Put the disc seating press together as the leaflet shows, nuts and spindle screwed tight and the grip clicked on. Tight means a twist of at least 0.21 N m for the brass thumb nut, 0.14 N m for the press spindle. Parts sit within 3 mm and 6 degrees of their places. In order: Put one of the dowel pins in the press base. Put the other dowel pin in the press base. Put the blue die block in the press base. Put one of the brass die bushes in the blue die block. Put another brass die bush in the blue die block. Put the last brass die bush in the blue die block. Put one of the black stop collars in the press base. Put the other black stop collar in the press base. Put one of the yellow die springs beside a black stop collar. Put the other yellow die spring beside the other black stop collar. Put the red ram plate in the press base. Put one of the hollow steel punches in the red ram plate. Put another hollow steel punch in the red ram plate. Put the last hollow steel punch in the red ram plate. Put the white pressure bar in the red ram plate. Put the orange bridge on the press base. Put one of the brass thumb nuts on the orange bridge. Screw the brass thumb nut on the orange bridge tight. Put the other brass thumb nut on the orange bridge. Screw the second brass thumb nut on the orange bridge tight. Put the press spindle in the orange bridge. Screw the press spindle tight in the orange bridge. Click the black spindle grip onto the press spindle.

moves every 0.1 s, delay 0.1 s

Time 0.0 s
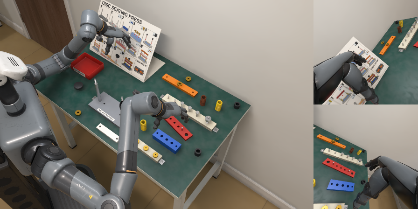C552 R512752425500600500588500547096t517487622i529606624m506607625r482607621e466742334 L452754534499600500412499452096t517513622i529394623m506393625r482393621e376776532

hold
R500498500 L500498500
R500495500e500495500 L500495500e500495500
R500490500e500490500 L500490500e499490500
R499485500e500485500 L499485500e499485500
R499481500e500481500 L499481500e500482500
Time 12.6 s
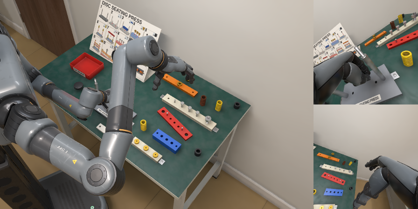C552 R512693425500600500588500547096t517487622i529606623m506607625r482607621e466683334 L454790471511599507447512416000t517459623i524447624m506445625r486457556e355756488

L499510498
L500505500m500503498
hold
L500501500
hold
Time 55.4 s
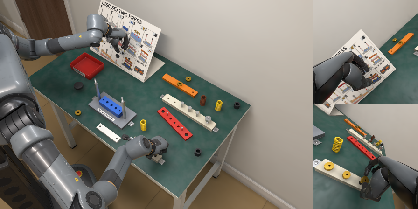C552 R499793414501600500573500568010t517526608i525560609m506544567r487541559e451705321 L455757538500600500427500431020t517472624i525435624m506435624r487460567e352741517

R485457519e507479498
R480460525500499500500t501502499i500495497m500500499e509487504
R476464530m500501498r500501499e510496508
R474468533t501503499i500494497r500501498
R471472535t501504498m500501498
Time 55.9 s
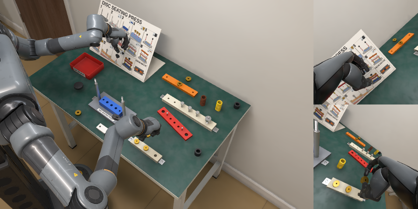C552 R489771427501600500573499569010t517526608i525560609m506545566r487542558e455701324 L455757538500600500427500431020t517472624i525435624m506435624r487460567e352741517

R471475536t501505497i500493496
R470477536
R469478537m500500499
R469481538e518520540
R468483539
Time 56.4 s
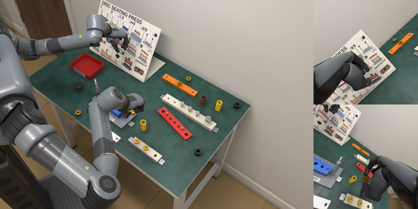C552 R472758446501600500573499569010t517527608i525561610m506545564r486542557e463712340 L455757538500600500427500431020t517472624i525435624m506435624r487460567e352741517

R468486539
R467490540
R467496540
R467504539e502514553
R469515537e497513547
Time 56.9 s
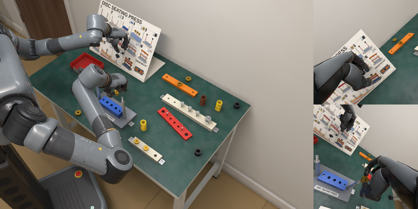C552 R456753465501600500573499569010t517527608i525561610m506545563r486542557e467721363 L455757538500600500427500431020t517472624i525435624m506435624r487460567e352741517

R472526533e491515539
R478536526e488516528
R484543518e487515516
R490545511e488514508
R494543506e489512503
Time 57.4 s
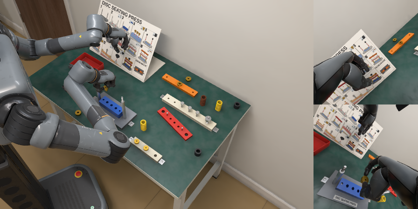C552 R442771482501600500573499569010t517527608i525561610m506545563r486542557e461730383 L455757538500600500427500431020t517472624i525435624m506435624r487460567e352741517

R497538503e491510500
R499531501
R499523500
R500514500
R500508499t501501498i500494497r500501499
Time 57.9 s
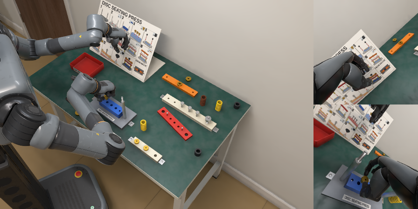C552 R440788484501600500573499569010t517527608i525561610m506545563r486542557e458734383 L455757538500600500427500431020t517472624i525435624m506435624r487460567e352741517

R501504499t501499499i500496498m500500501r500501500
R501502499t500499499m500499502r500500501
R500501500i500496498r500499502
Rm500500502
hold
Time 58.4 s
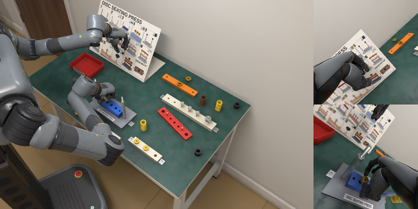C552 R440790483501600500573499569010t518525608i525560609m506544565r486543558e457734382 L455757538500600500427500431020t517472624i525435624m506435624r487460567e352741517

hold
R500500501497501501500
R500501502495501502500
R500502501496500502500t501502499r500500501
R499504500
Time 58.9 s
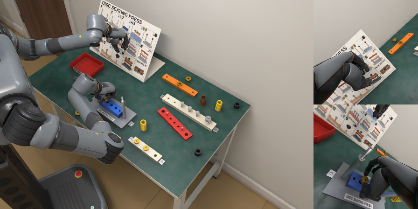C552 R440790484499600496573503568011t517525608i525560609m506545566r487542558e457734384 L455757538500600500427500431020t517472624i525435624m506435624r487460567e352741517

R500504500
R500504500t500501499
R500503500
R500503500
hold
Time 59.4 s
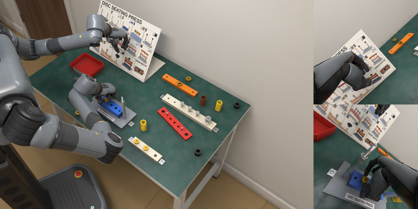C552 R440792484499600495573504568011t517526608i525560609m506545566r487542559e457734385 L455757538500600500427500431020t517472624i525435624m506435624r487460567e352741517

hold
hold
R500503499
R501506500501500501500
R501506500
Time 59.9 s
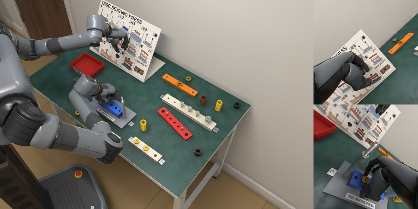C552 R440793484498600495573504568011t517526608i525560609m506545566r487542559e456735384 L455757538500600500427500431020t517472624i525435624m506435624r487460567e352741517

R500504500
hold
R500501500
R500501500
hold
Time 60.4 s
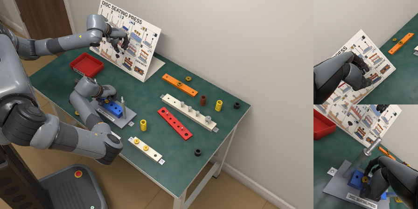C552 R440795484498600496573504568011t517526607i525560609m506545566r487542559e456735384 L455757538500600500427500431020t517472624i525435624m506435624r487460567e352741517

hold
Ri500498499
Rt500500501i500499500
Rt500499500i500501500
Rt500498500i500502500
Rt500497501i500503500
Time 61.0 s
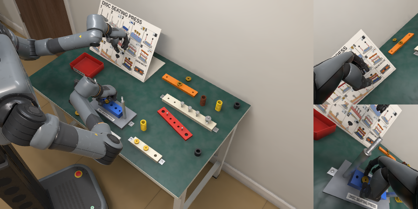C552 R440795484498600496573504568011t517526608i525560609m506545566r487542559e456735384 L455757538500600500427500431020t517472624i525435624m506435624r487460567e352741517

Rt500496500i500506500m500500501r500500501
Rt500496500i501509500m500499505r500499504
Rt500498500m500500505r500499505
Rt500501500m500500505r500499505
Ri500501500m500500504r500499503
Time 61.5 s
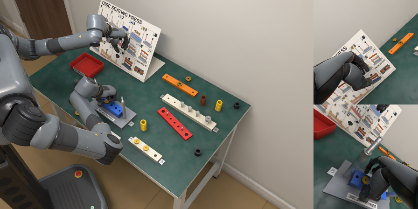C552 R440795484498600496573504568021t517520608i526570609m506544571r487541564e456735384 L455757538500600500427500431020t517472624i525435624m506435624r487460567e352741517

Rr500499502
hold
hold
R500493500e504496501
R500484500e506494501
R500475499e507493501
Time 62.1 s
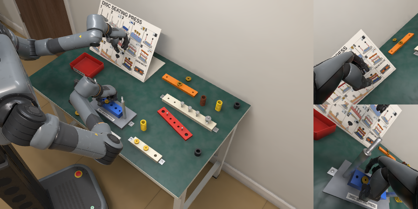C552 R441793484498600496573504568019t517522608i526571609m506544574r487540566e457734384 L455757538500600500427500431020t517472624i525435624m506435624r487460567e352741517

R500469498
R502462497
R505456494
R508454489e513485492
R512456483500500499500e514483487
